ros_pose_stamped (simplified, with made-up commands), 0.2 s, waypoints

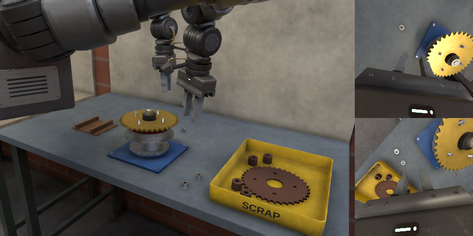R 435 -212 189, -1 11 -99, 4 99 11, 31. L 533 48 190, 0 -10 -100, -81 -59 6, 32. Base. Camera -54 -786 471, 57 74 -36, 80 -60 3
right_pose: {position: {x: 0.4345, y: -0.2125, z: 0.1892}, orientation: {x: -0.021, y: -0.998, z: -0.056, w: 0.009}}
right_gripper: {position: 0.0313}
left_pose: {position: {x: 0.5327, y: 0.0480, z: 0.1899}, orientation: {x: 0.891, y: -0.452, z: 0.024, w: 0.044}}
left_gripper: {position: 0.0319}
base: {forward: 0.0000, left: 0.0000, turn_left: 0.000}

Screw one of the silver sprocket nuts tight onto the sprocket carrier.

right_pose: {position: {x: 0.4395, y: -0.2372, z: 0.1741}, orientation: {x: 0.202, y: -0.979, z: -0.041, w: -0.002}}
right_gripper: {position: 0.0273}
left_pose: {position: {x: 0.5820, y: 0.0415, z: 0.1638}, orientation: {x: 0.928, y: -0.371, z: 0.016, w: 0.024}}
left_gripper: {position: 0.0274}
base: {forward: -0.0002, left: 0.0000, turn_left: 0.001}
